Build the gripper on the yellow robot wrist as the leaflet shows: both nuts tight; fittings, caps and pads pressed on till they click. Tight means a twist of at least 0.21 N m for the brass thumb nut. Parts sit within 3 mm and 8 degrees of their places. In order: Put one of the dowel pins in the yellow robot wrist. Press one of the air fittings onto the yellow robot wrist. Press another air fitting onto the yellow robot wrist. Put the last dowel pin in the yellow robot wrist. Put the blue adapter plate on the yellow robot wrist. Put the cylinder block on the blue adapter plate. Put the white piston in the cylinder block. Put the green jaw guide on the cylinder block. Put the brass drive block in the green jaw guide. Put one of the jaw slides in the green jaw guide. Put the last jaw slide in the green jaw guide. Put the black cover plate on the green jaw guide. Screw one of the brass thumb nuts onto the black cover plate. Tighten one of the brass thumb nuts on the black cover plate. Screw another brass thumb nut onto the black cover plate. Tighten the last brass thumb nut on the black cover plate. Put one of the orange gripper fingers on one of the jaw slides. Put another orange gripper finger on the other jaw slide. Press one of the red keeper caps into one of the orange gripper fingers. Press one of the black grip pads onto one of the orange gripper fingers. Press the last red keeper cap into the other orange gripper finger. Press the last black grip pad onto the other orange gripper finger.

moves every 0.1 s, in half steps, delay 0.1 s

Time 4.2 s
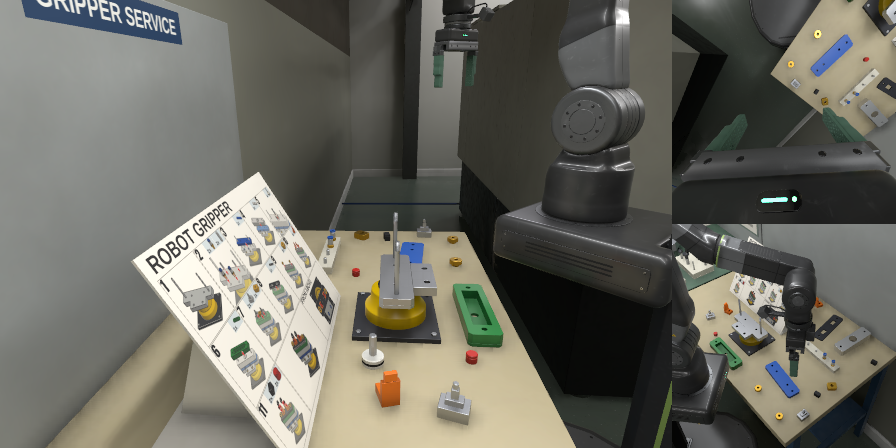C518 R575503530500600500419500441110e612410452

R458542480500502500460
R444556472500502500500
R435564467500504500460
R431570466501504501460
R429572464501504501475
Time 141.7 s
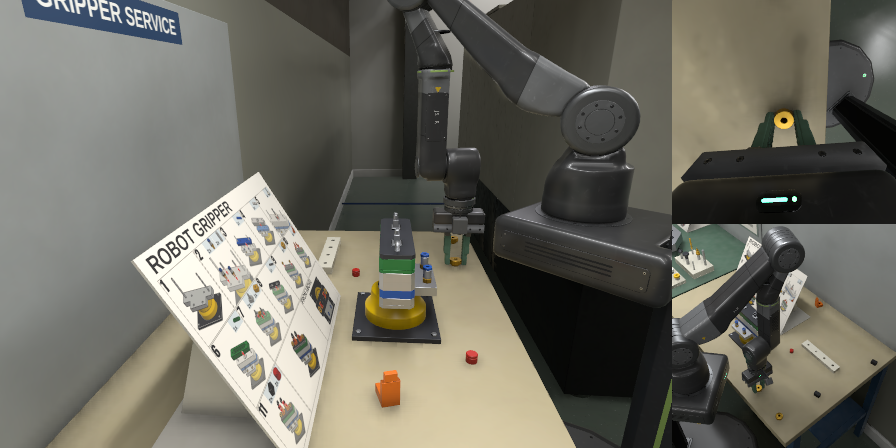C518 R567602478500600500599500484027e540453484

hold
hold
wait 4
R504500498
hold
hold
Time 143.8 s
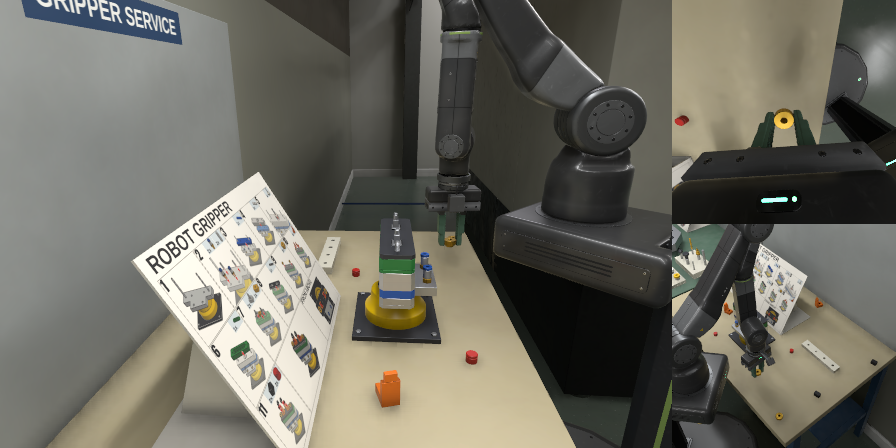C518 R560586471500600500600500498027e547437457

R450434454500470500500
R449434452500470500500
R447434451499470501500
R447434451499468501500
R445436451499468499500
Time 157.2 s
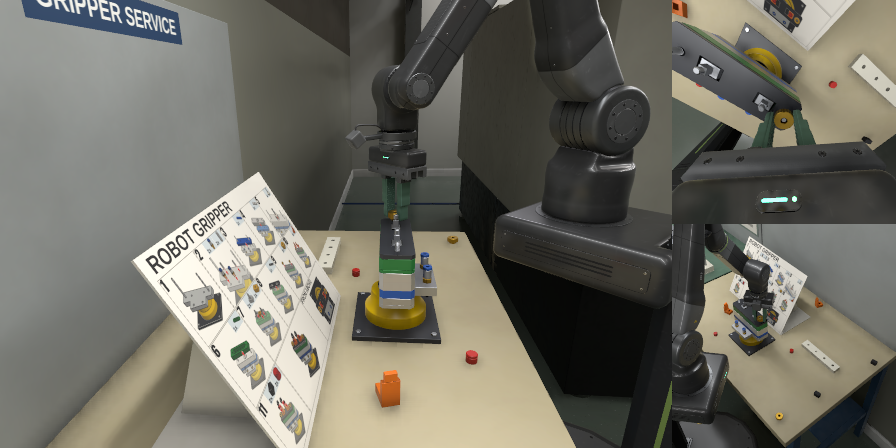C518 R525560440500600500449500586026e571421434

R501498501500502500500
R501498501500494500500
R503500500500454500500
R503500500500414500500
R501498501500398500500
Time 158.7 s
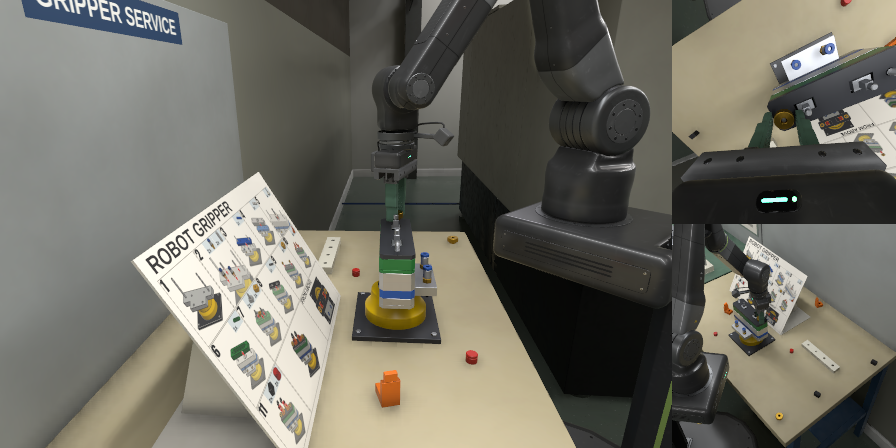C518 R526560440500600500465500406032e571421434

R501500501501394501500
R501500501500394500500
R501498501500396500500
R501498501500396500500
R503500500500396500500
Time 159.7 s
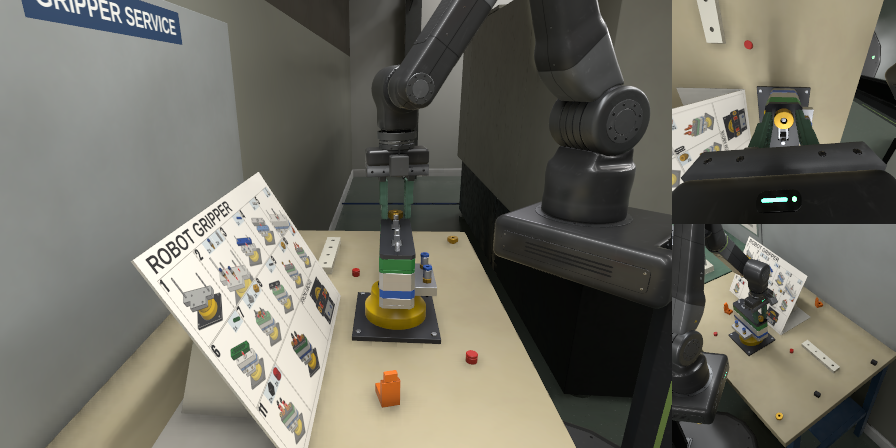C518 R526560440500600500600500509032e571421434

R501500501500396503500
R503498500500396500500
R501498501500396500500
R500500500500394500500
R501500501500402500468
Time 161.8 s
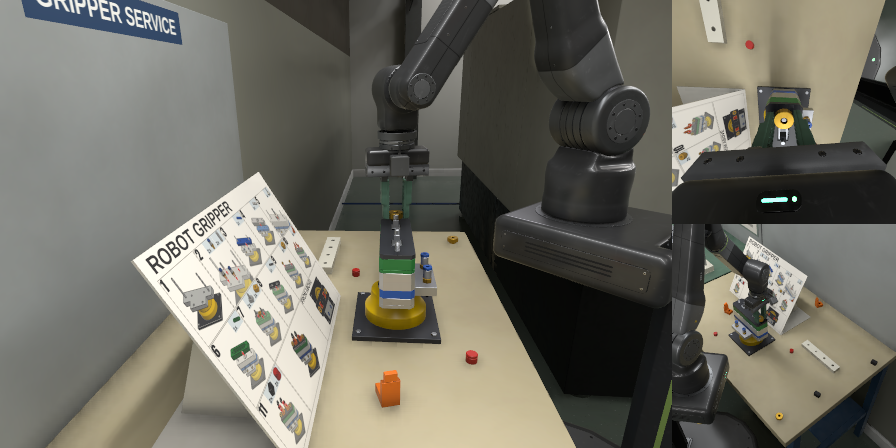C518 R525560440500600500600500491026e571421434

R503500500500600500500
R503500500500602500500
R501500501499602501500
R501500501499602501500
R501500501500602500500
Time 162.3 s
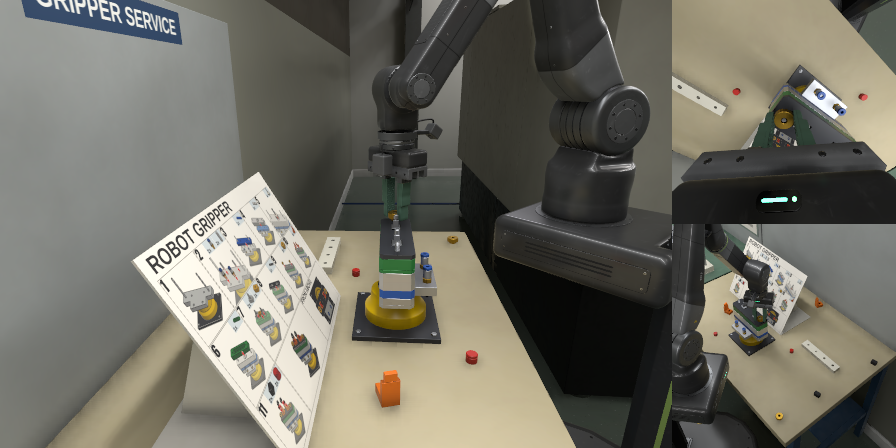C518 R526560440500600500548500412026e571421434

R501500501500602500500
R501500501500602500500
R501500501500600500500
R501500501500600500500
R501500501500602500500
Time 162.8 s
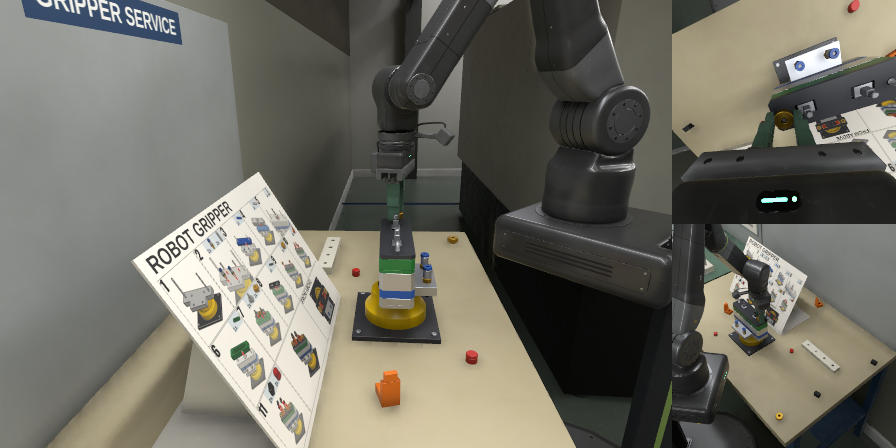C518 R526560440500600500455500411026e571421434

R501500501500602500500
R501500501500602500500
R501500501500602500500
R501500501500602500500
R501500501500602500500
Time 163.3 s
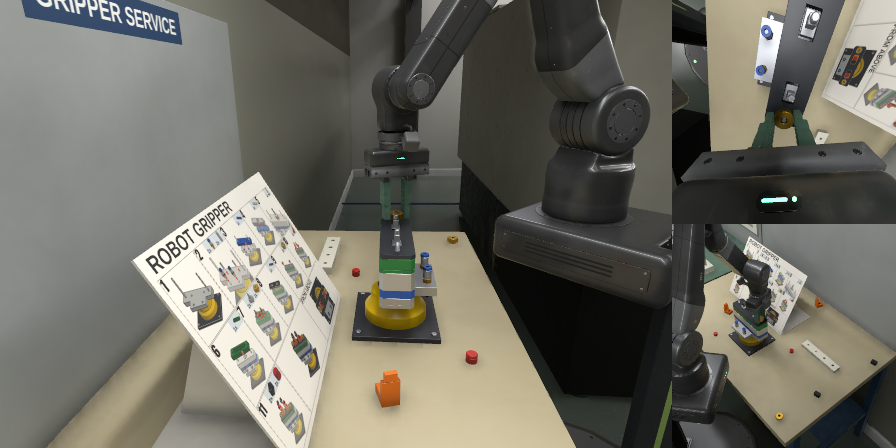C518 R525560440500600500401500488026e570421434

R501500501500600500500
R501500501500600500500
R501500501500598500500
R501500501500584500500
R501500501500562500510
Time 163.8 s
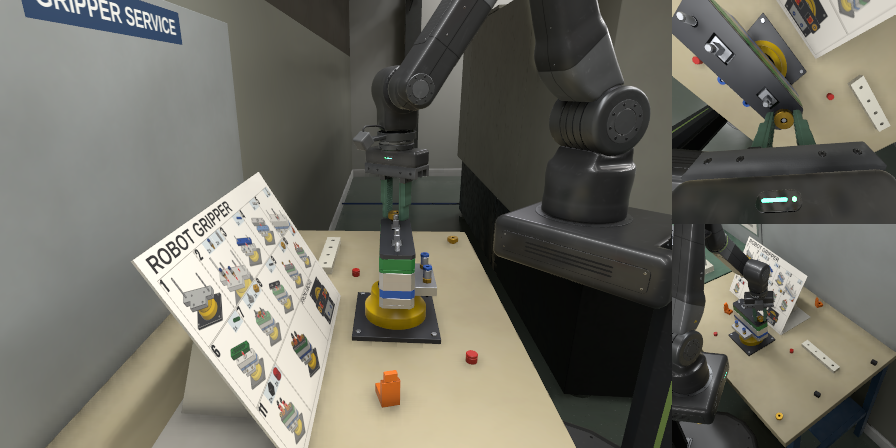C518 R525560440500600500432500574026e570421434

R501500501500534500506
hold
hold
hold
hold
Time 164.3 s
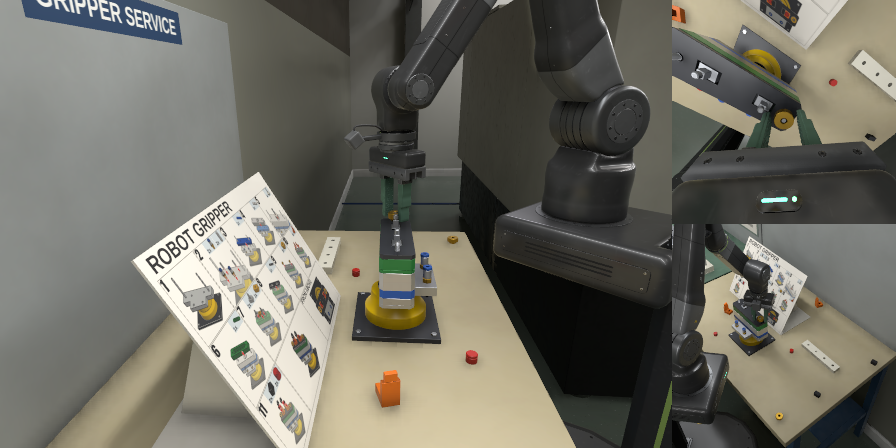C518 R525561440500600500450500587032e570421434

R503500500500492500500
R503500500500456500500
R501498501499416501500
R501498501499398501500
R501500501500396500500
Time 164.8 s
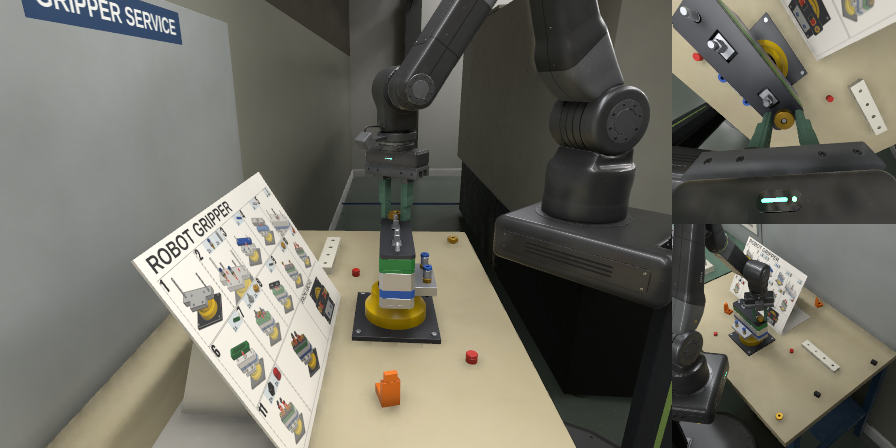C518 R525560440500600499418500557032e570421434

R501500501501394501500
R501498501500394500500
R503498500500396500500
R501500501500396500500
R501500501500396500500
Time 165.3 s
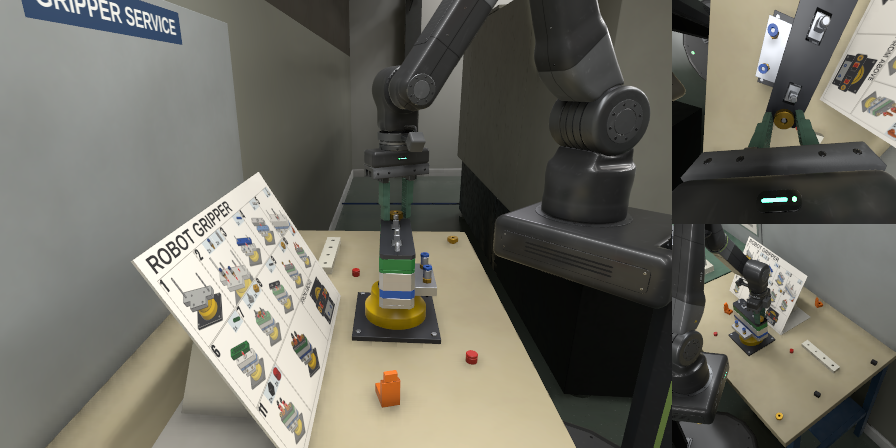C518 R526561440500600500408500461032e570421434

R501500501500396500500
R501498501500394500500
R501498501500394500500
R501500501500396500500
R503500500500396500500
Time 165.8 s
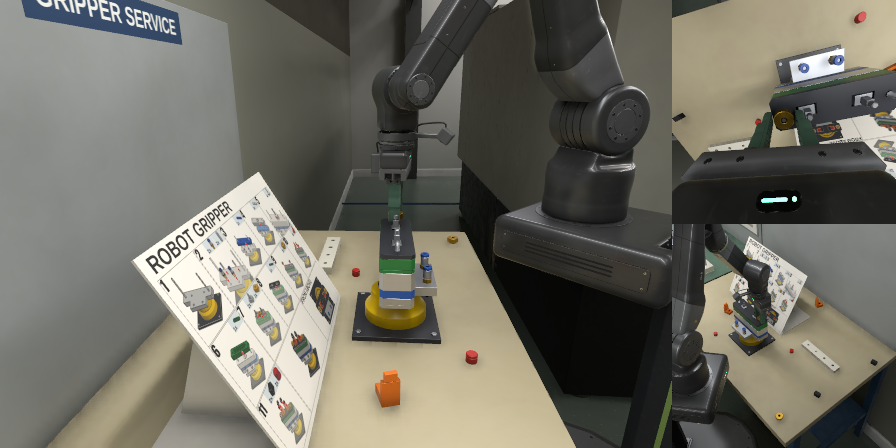C518 R525560440500600500485500401032e570421434

R503500500500396500500
R501498501500396500500
R501498501500394500500
R501500501500394500500
R501500501500396500500
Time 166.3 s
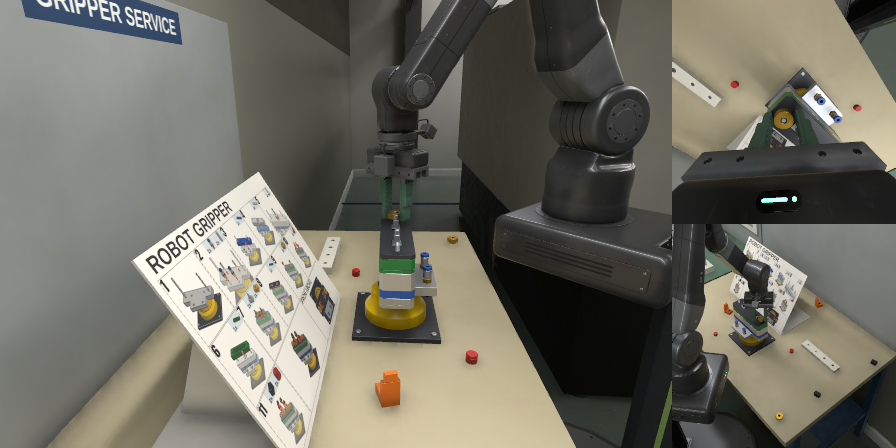C518 R526561440500600500576500435032e570421434

R501498501500396500500
R501498501499396501500
R501500501499394501500
R501500501501394501500
R501498501501396501500
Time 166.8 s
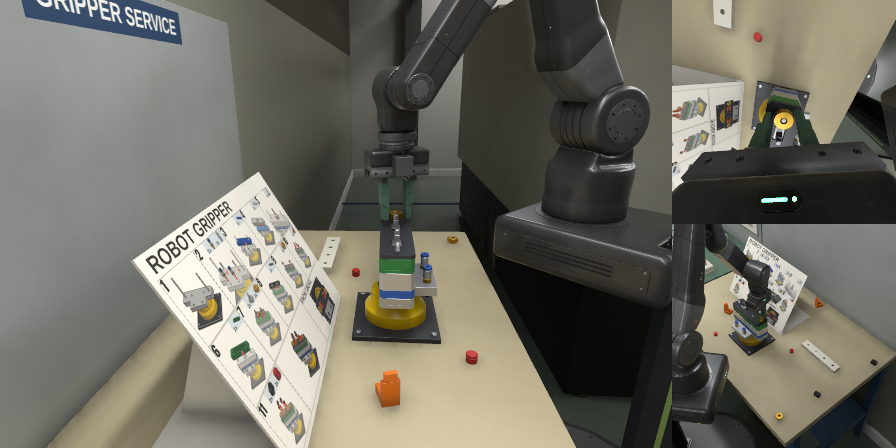C518 R526561440500600500596500529032e570421434

R503498500500396500500
R503500500500396500500
R500500500500396500500
R501500501500402500468
R501498501500434500500
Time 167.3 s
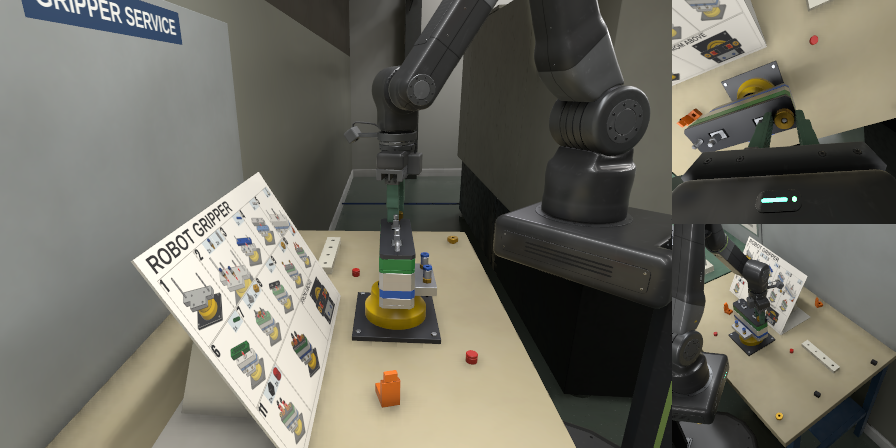C518 R525561440500600500527500596032e570421434

R501498501500472500500
R501500501499492501500
hold
hold
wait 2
R501500501500544500500
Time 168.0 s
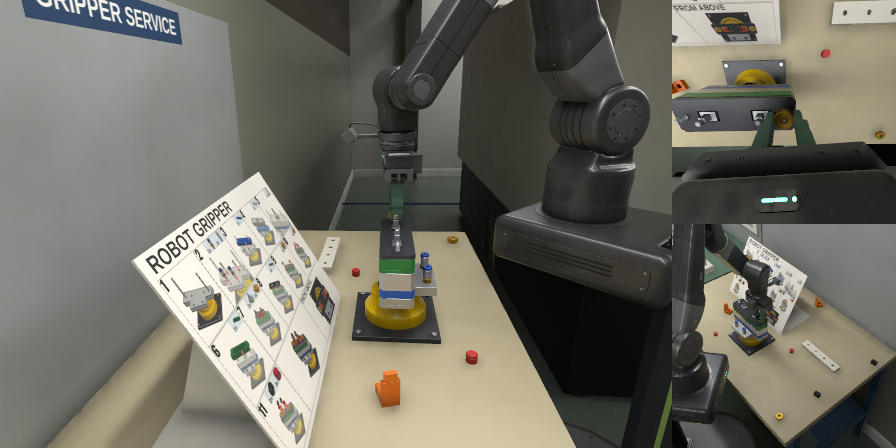C518 R525560440500600500505500600026e570421434

R501500501500588500500
R501500501500600500500
R501500501500600500500
R501500501500602500500
R501500501499602499500
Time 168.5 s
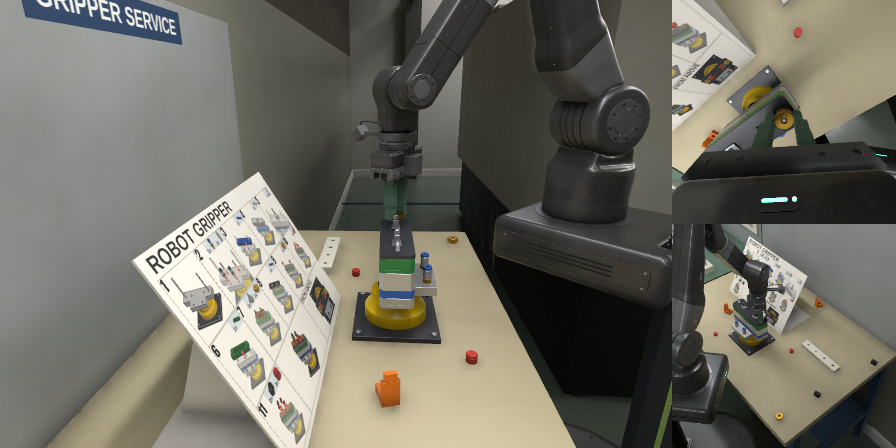C518 R525561440500600500570500572026e570421434

R501500501499602499500
R501500501500602500500
R501500501500602500500
R501500501500602500500
R501500501500602500500
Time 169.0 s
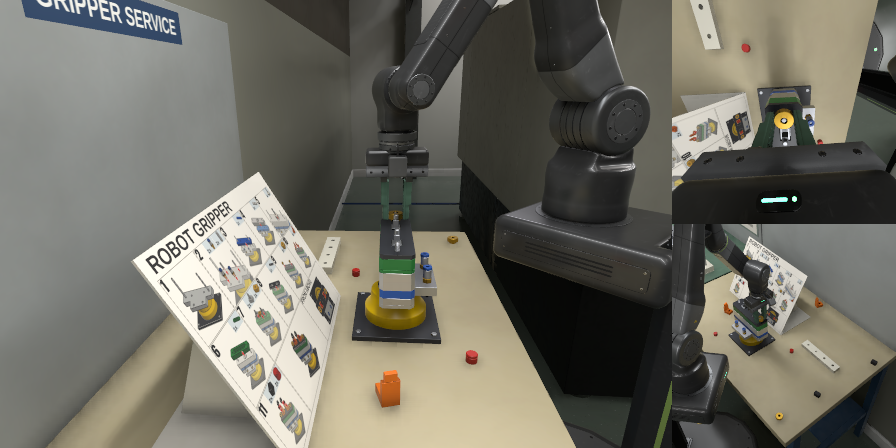C518 R525561440500600500598500481026e570421434

R501500501500602500500
R501500501500602500500
R501500501500602500500
R501500501500602500500
R501500501500600500500
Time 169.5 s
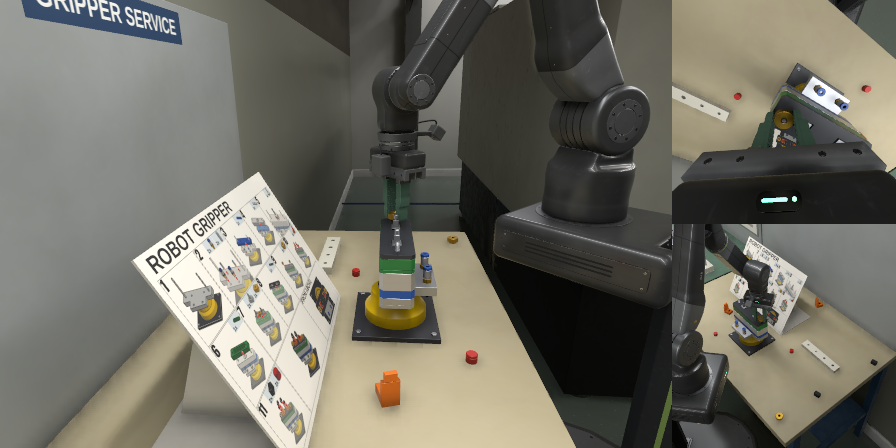C518 R525561440500600500539500408026e570421434

R501500501500600500500
R501500501500602500500
R501500501500602500500
R501500501500602500500
R501500501500602500500
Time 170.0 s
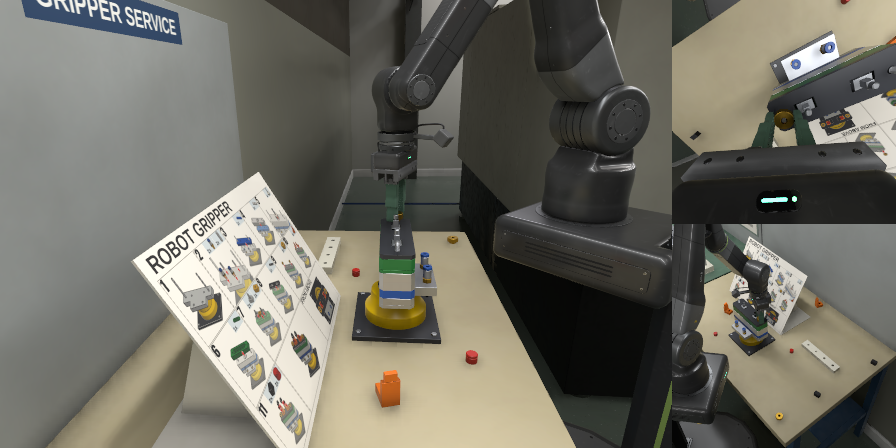C518 R525561440500600500446500416026e570421434

R501500501500602500500
R501500501500602500500
R501500501500602500500
R501500501500602500500
R501500501500602500500
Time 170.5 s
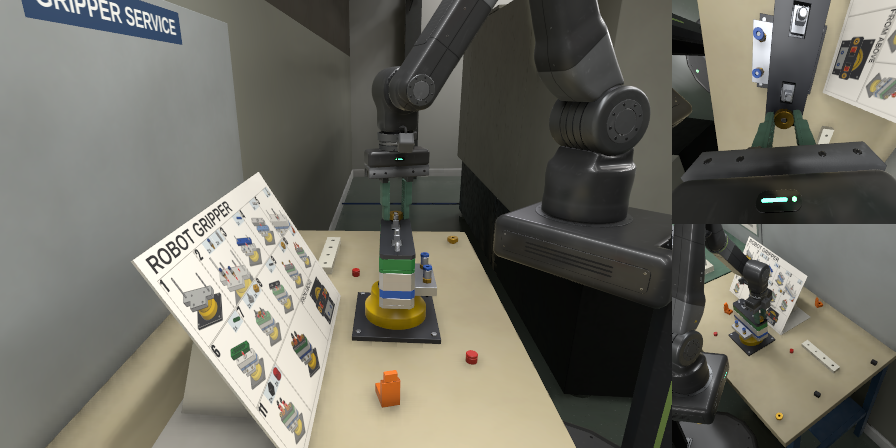C518 R525561440500600500400500499026e570421434

R501500501500602500500
R501500501500598500500
R501500501500582500500
R501500501499562501510
R501500501499534501506
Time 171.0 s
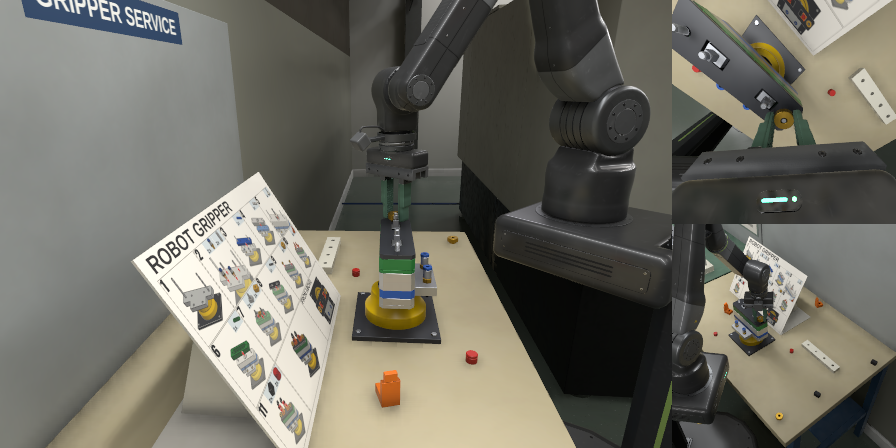C518 R525561440500600500438500578026e570421434

R501500501500510500500
hold
hold
hold
hold
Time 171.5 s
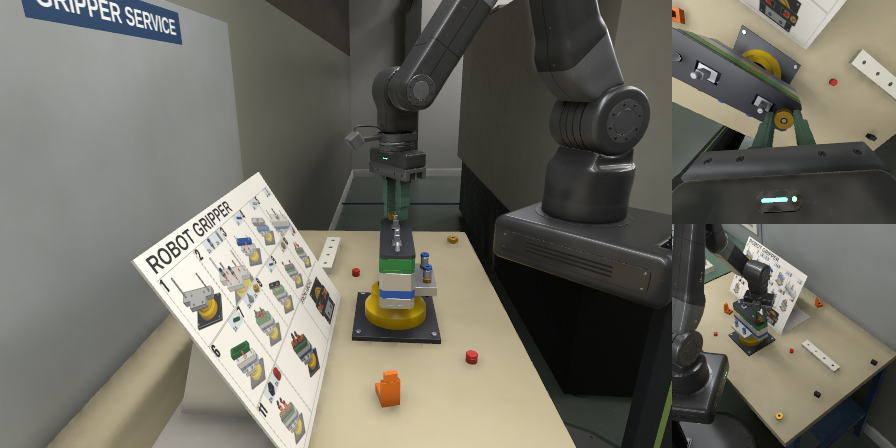C518 R525561440500600500450500587026e570421434

hold
R503500500500494500500
R503500500500456500500
R501498501500414500500
R501498501500398500500
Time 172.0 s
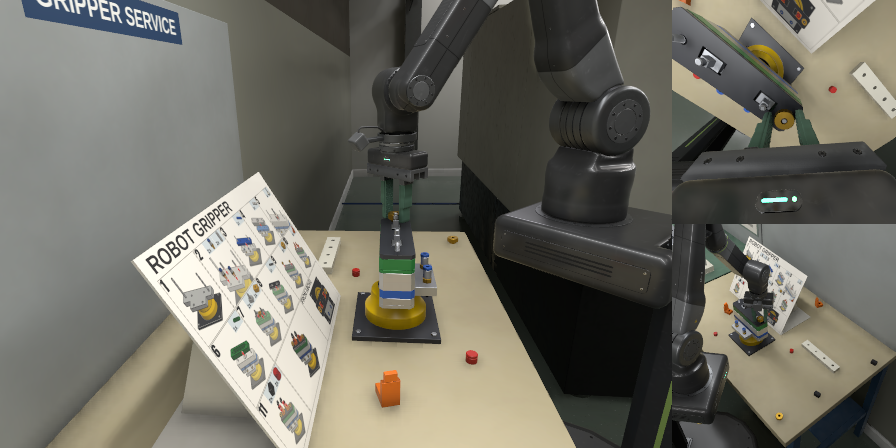C518 R526561440500600500431500573032e570421434

R501500501500396500500
R501500501500396500500
R501498501500396500500
R501498501500394500500
R503500500500394500500
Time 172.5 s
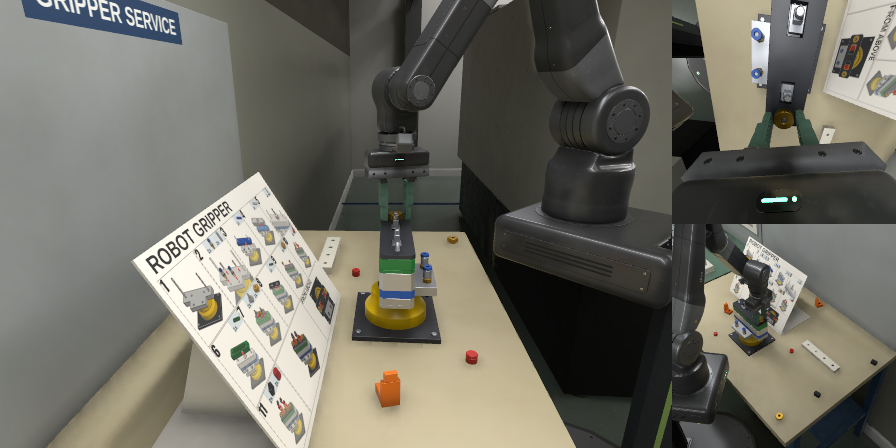C518 R525561440500600500402500481032e570421434

R503500500500396500500
R501500501500396500500
R501498501500396500500
R501498501500396500500
R501500501500394500500
